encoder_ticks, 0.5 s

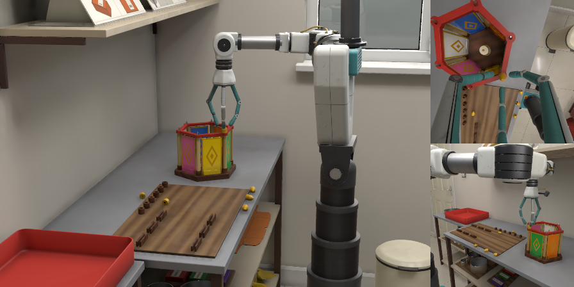R joints 78 79 -76 97 -93 91 34, 466 -437 207, 0 0 -100, -96 28 0, 40, tips 0 -29 200, 22 12 200, -22 12 200. Torso joints 362. Base. Camera -195 1854 793, 28 -92 -27, -96 -29 -1
2940,2943,1187,3150,993,3087,2439,40,0,-29,200,22,12,200,-22,12,200,362,0,0,2048

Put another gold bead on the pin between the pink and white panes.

2953,2931,1203,3152,1011,3108,2464,39,0,-26,199,23,13,200,-22,13,199,362,0,0,2048
